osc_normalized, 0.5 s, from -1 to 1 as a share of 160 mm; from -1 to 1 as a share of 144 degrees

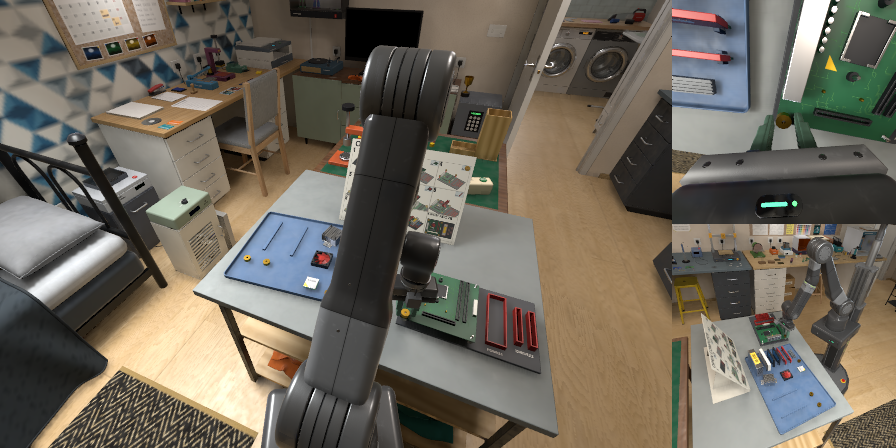R 367 -201 48, 0 0 -100, -12 -99 0, 28. Base. Camera -84 -3 744, 76 -2 -65, -3 -100 0

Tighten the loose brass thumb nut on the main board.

[-0.002, 0.004, 0.001, -0.002, -0.003, 0.389, 0.48, 0.000, 0.000, 0.000]
